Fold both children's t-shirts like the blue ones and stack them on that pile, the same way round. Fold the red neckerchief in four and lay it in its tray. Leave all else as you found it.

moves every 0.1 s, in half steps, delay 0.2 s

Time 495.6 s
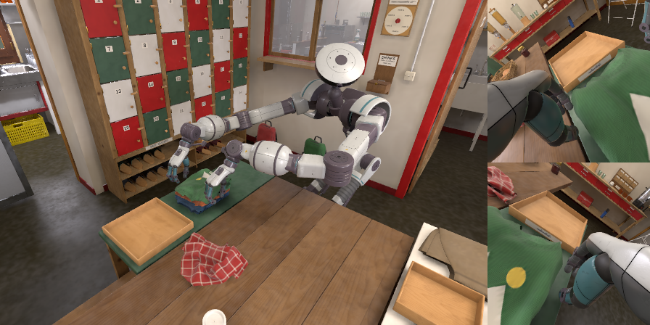C530 R420705553500600500438500421035t522530653i530586655m506586654e502668664 L474703509500600500572500569035t521470653i530414654m506414654e598644480

R499452506501498498500e491472505 L541466465
R504434506 L539454465500504500500
R506428507500496500500 L538450462
R508432508 L538452458501502498500
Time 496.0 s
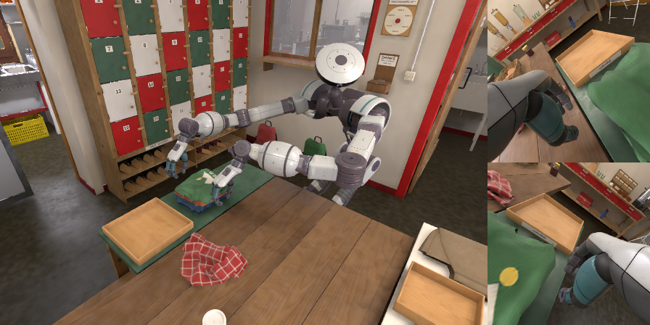C530 R419697555501600500439500421035t522530653i530586655m506586654e501665666 L482698502499600500573501568035t521470653i530414654m506414654e607642474

R509442508500496500500 L536460452501504498500e545478476
R513454506 L534468447e550480476
R519460502501496498500 L533472443501504498500e552484476
R527466498501496498500 L536474441501504498500e553488477
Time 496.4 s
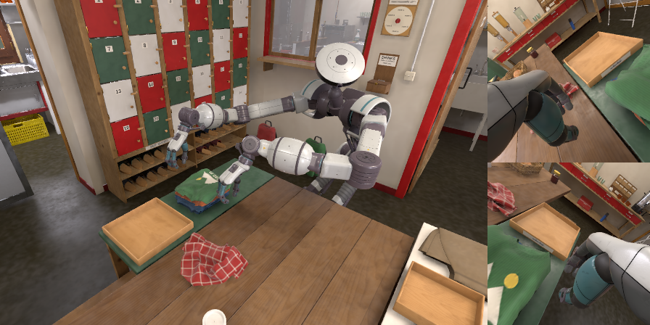C530 R421685557500600500440500420035t522530653i530586655m506586654e500659667 L489690494500600500575501566035t521470653i530414654m506414654e617638468

R532466496500494500500 L538476438500506500500e555488478
R537468494500494500500 L539478434e557488479
R545468491 L541478430502504501500e554490482
R550470489501496498500 L542480429502506501500e560492482
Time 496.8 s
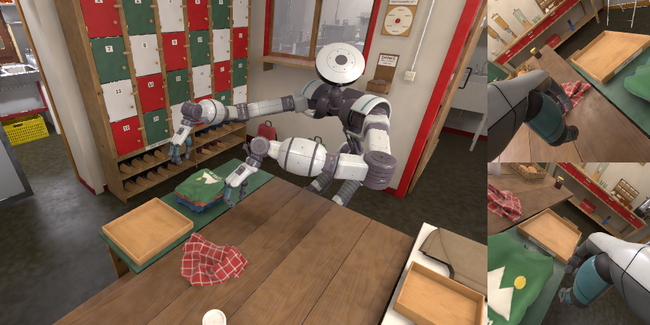C530 R426677557500600500443500418035t522530653i530586655m506586654e499657669 L497684481500600500577500564035t521470653i530414654m506414654e628635464

R556474487501494498500 L542482427500506500500
R562478483501494498500 L545486426500504500500
R561484485501496498500 L542490427500504500500
R556488485500496500500 L539492430500504500500e548492490
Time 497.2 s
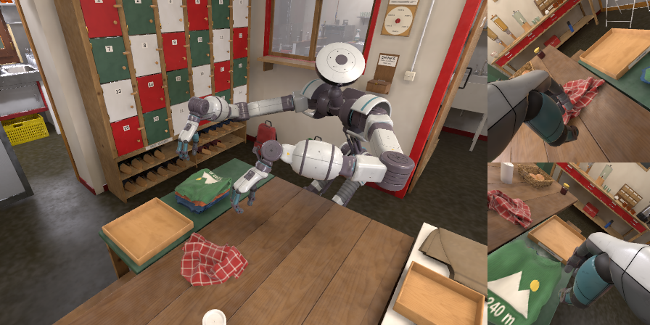C530 R436671554500600500446500416035t522530653i530586655m506586654e499656671 L506680466500600500579500561035t521470653i530414654m506414654e640633460

R544494489 L530496445
R529496493499498497500 L519496465500502500500
R515496496499498497500 L510500482
hold
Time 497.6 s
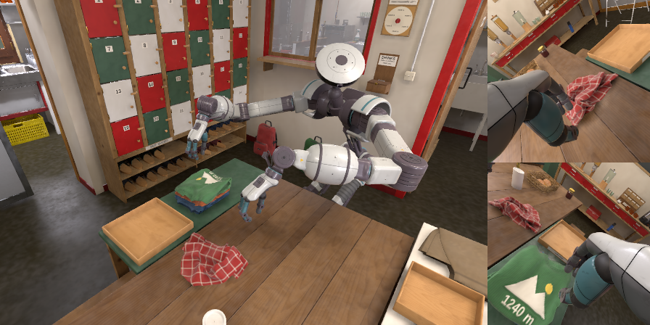C530 R449668551499600500448500414035t522530653i530586655m506586654e499657672 L514678451500600500581500559035t521470653i530414654m506414654e650632458

hold
hold
R500500500
L498500504 B500500501
L492500508 B500500503
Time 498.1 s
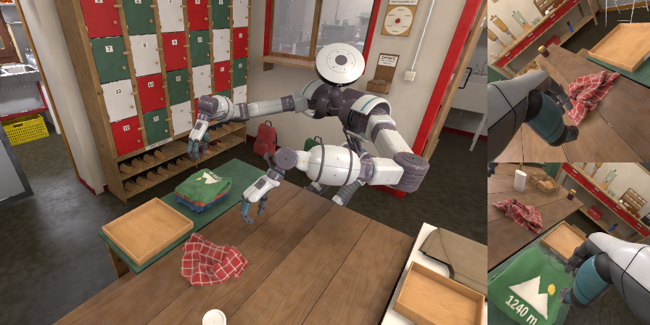C530 R450668551501600500449500414035t522530653i530586655m506586654e499658672 L515678450500600500581500558035t521470653i530414654m506414654e652632458

L486500512500502500500 B500500506
L478500517500504500500 B500500508
L472500520500504500500 B500500510
L467500527500506500500 B500500513
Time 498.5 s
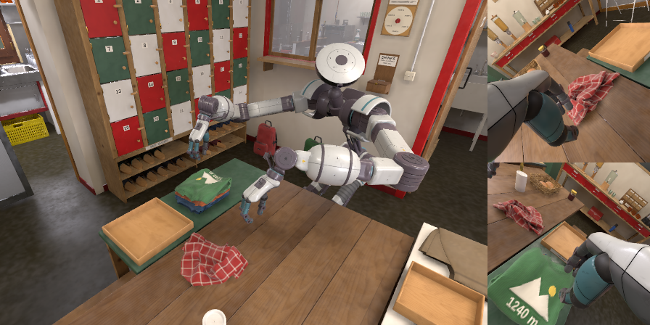C530 R451668549501600500450500414035t522530653i530586655m506586654e499658671 L515678450500600500581500558035t521470653i530414654m506414654e652632458

L462500534500506500500 B500500515
L456500536500506500500e462496508 B500500517
L452500540500508500500 B500500519
L449498543500508500500 B500500521
